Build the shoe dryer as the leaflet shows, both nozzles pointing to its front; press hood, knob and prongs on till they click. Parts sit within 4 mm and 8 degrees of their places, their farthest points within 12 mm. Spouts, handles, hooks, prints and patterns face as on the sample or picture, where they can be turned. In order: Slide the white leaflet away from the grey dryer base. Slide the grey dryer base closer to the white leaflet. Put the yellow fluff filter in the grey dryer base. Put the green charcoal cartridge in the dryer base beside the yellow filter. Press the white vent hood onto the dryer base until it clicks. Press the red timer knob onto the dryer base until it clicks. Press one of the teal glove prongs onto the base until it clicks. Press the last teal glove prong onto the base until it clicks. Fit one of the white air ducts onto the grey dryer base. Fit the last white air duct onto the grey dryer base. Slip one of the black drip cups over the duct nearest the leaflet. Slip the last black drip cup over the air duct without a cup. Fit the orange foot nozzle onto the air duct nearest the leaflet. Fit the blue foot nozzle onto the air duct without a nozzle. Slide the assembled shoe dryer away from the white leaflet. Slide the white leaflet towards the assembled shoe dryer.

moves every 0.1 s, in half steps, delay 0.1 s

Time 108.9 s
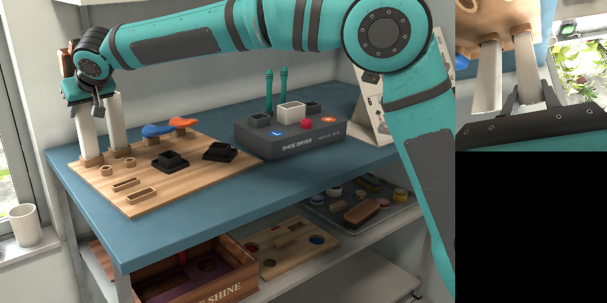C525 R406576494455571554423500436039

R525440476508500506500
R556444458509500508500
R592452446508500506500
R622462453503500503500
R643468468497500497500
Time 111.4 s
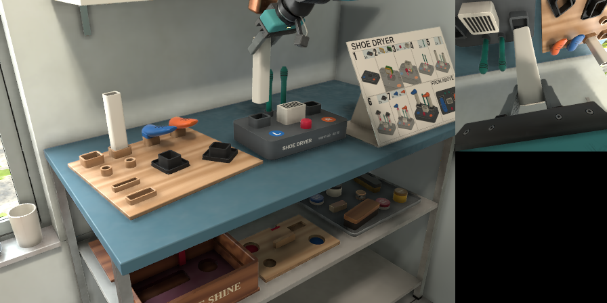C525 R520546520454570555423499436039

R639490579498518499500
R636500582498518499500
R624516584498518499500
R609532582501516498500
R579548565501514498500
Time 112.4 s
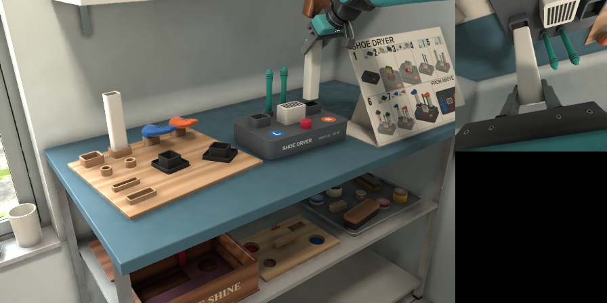C525 R557554545464571561414500450039

hold
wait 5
R500498496
R499498495
hold
hold
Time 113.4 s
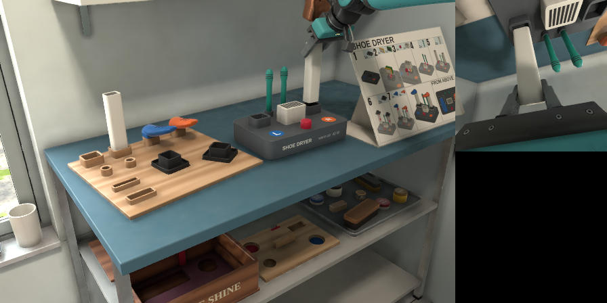C525 R557555544465571561413500450039

hold
R499498497
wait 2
R499502497501500498500
R501504498
R501508498
R501510498
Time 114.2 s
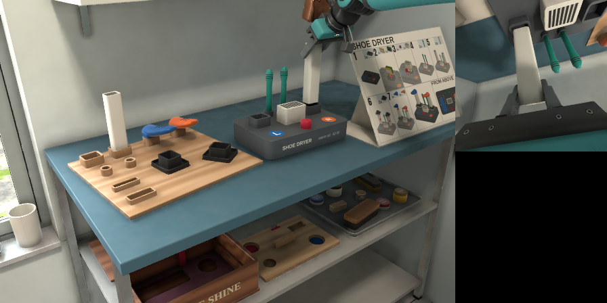C525 R556556544465571561413500450039

R501512498
R499516497
R499522497
R500528496
R499532497
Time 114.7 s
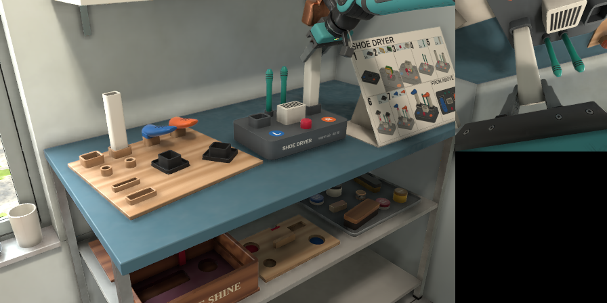C525 R556559544465571561413501450039

R501532498
R500526500
R499520502498500499500
hold
hold
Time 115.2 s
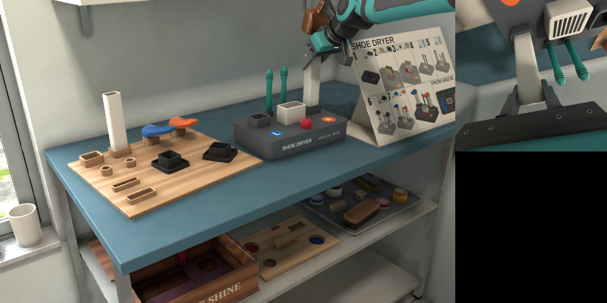C525 R556564544465571561413501450039

hold
R498506499
R499500497500500500516
R499498497
hold
R502492497
hold
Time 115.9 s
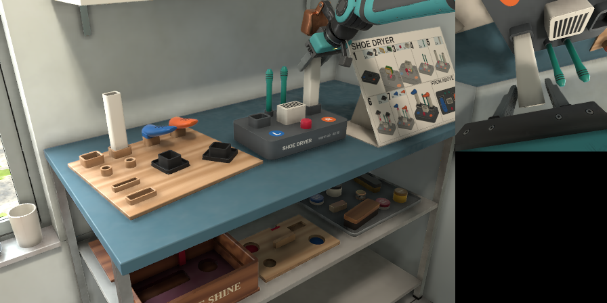C525 R556564545465571561413501450055

hold
hold
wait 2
R506484485
R514468471
R525446452
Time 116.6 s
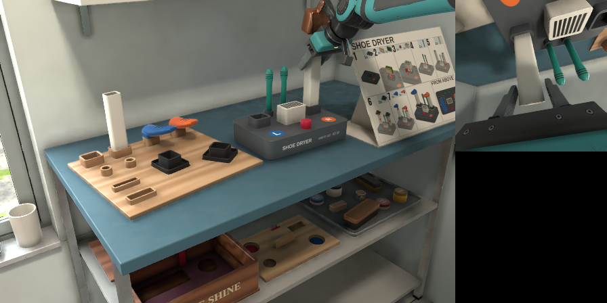C525 R557563544465571561413501450055

R527430437
R502428425500498500500
R465436417
R419456421500496500500
R386476429500496500500
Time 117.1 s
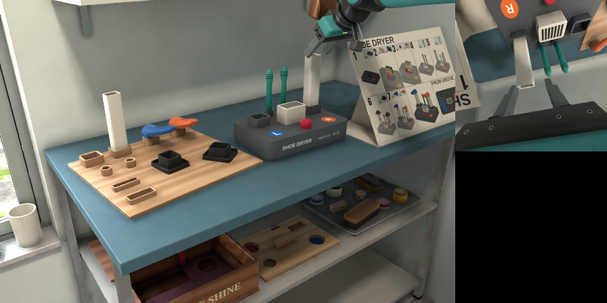C525 R555551530465571561414501449055

R366492440500494500500
R357504447500494500506
R353510454499492502500
R351514456
R352516457501492503500
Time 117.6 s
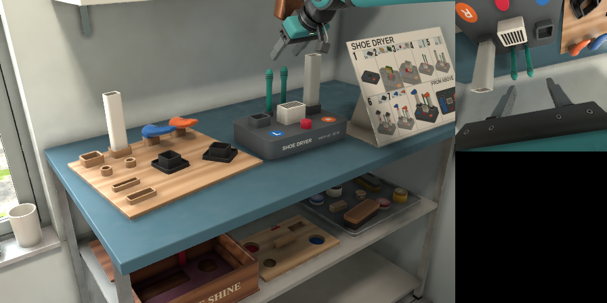C525 R532551521463571560415501447061

R351518458
R351520458501492503500
R352522460501492503500
R352522459
R353522460503494502500
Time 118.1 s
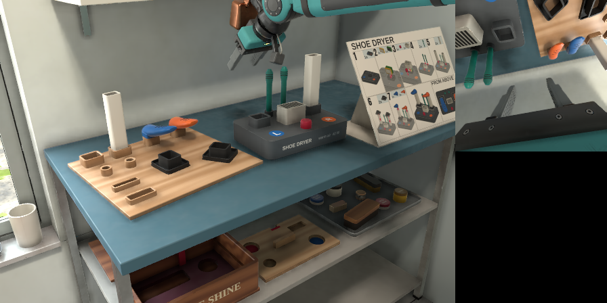C525 R504555514460571559418501443061

R353522459503494502500
R353524458503494502500
R353524459502494504500
R353524458502494504500
R354526460502494504500
